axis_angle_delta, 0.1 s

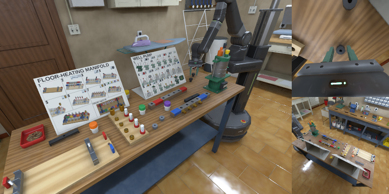R 486 34 807, 0 0 -100, 91 -41 0, 43. Base. Camera 1131 1086 1297, -16 -84 -52, -98 21 -4

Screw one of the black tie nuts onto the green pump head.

position: 0.0 0.0 0.0; gripper: 0.3
base: 0.0 0.0 0.0
